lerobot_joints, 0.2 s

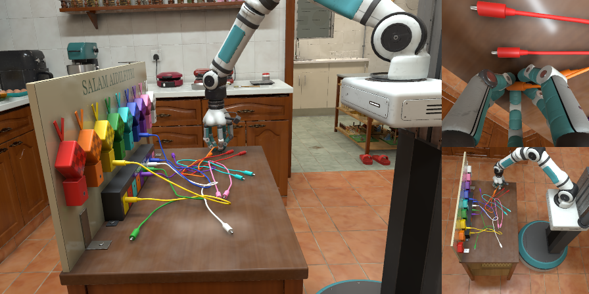R joints 33 52 92 -4 36 -22, 537 -321 821, -2 -4 -100, 99 -13 -2, 15, tips 0 -14 147, 19 -7 147, 11 16 147, -8 11 148, -24 -8 146. Torso joints 722. Base. Camera 515 908 1184, 1 -96 -28, -100 0 -4
{"j1.pos": 32.9, "j2.pos": 51.9, "j3.pos": 91.8, "j4.pos": -4.1, "j5.pos": 36.1, "j6.pos": -22.3, "grip.pos": 10, "thumb_x.pos": 0.0, "thumb_y.pos": -13.7, "thumb_z.pos": 146.6, "index_x.pos": 19.1, "index_y.pos": -6.5, "index_z.pos": 147.0, "middle_x.pos": 11.0, "middle_y.pos": 15.7, "middle_z.pos": 147.4, "ring_x.pos": -8.1, "ring_y.pos": 11.4, "ring_z.pos": 147.6, "little_x.pos": -24.0, "little_y.pos": -7.7, "little_z.pos": 146.5, "t1.pos": 722.0, "forward.pos": 0.0, "left.pos": 0.0, "turn_left.pos": 0.0}

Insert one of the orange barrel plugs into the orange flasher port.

{"j1.pos": 32.6, "j2.pos": 50.9, "j3.pos": 92.3, "j4.pos": -4.0, "j5.pos": 36.6, "j6.pos": -22.0, "grip.pos": 0, "thumb_x.pos": 0.0, "thumb_y.pos": -12.2, "thumb_z.pos": 144.6, "index_x.pos": 13.5, "index_y.pos": -4.5, "index_z.pos": 143.9, "middle_x.pos": 7.5, "middle_y.pos": 9.6, "middle_z.pos": 143.8, "ring_x.pos": -5.1, "ring_y.pos": 7.4, "ring_z.pos": 144.0, "little_x.pos": -20.1, "little_y.pos": -6.7, "little_z.pos": 144.4, "t1.pos": 722.1, "forward.pos": 0.1, "left.pos": 0.0, "turn_left.pos": 0.0}
